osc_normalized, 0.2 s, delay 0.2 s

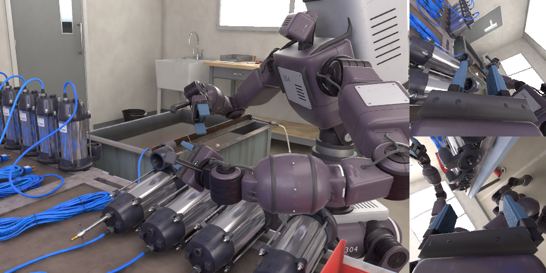R 515 -129 235, -6 83 -56, -1 -56 -83, 94. L 654 357 275, 42 -91 6, -58 -21 79, 41. Camera 768 1205 573, -19 -94 -28, -98 18 3

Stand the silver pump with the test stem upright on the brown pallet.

[-0.003, 0.058, -0.067, -0.013, 0.009, -0.289, -1.00, 0.263, 0.001, -0.254, 0.033, 0.446, 0.103, 0.14]
